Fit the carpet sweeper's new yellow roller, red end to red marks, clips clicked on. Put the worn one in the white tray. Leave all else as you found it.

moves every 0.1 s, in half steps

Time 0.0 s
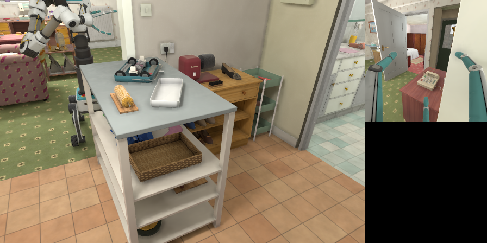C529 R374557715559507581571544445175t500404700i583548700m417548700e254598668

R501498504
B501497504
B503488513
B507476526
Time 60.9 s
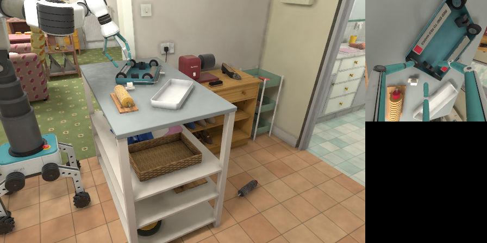C529 R431590561532594510594467511075t500456699i538522699m462521699e399526463

R511498370497480497500
R513496372496480499500
R513498372495480503500
R513498372493482506500
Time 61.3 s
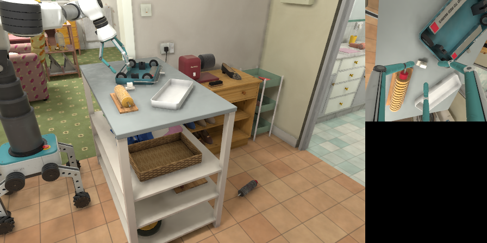C529 R433590539532594513591466523075t500456699i538522699m462521699e384522442

R514496374492484508500
R514496374492484510500
R514496374492484510500
R514502384491484512500
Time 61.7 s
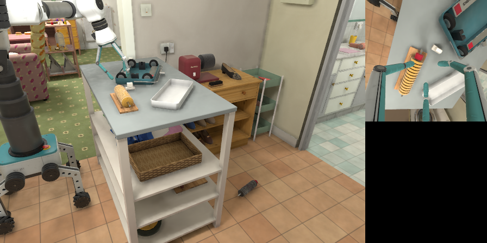C529 R435590517526596512590472533075t500456699i538522699m462521699e370517430

R512508401491486512500
R508510430492488510500
R503508460
hold
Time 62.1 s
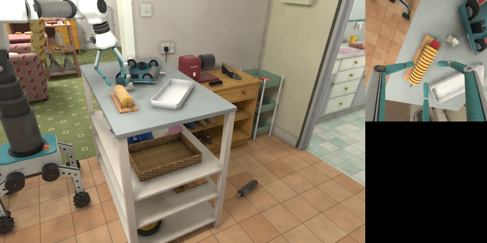C529 R437592503519598509589479541075t500456699i538522699m462521699e364515426

hold
hold
hold
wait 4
R507524504
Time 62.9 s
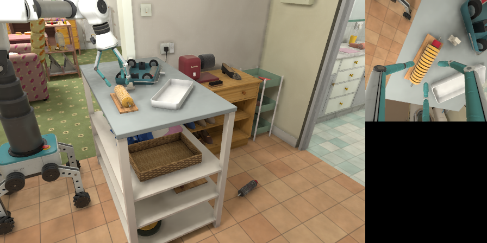C529 R437592502519598509589479541075t500456699i538522699m462521699e364515426

R514550507
R518566508
R514562507
R510550506
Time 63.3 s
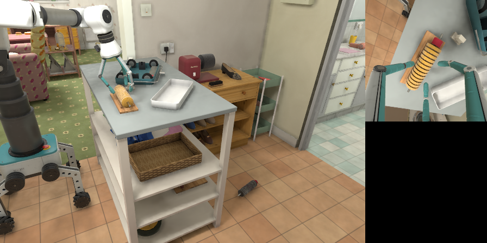C529 R440601503518598509589480541075t500456699i538522699m462521699e367517428

R505538505
R503522503
hold
hold
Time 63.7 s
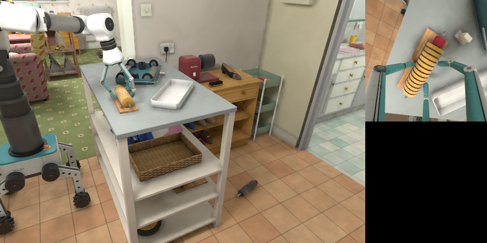C529 R441607503519598509589479541075t500456699i538522699m462521699e368518429

R496498501t500503500i498499500m502499500
Rt500508500i493496500m507496500
Rt500512500i490494500m510494500
Rt500501500i490494500m510494500
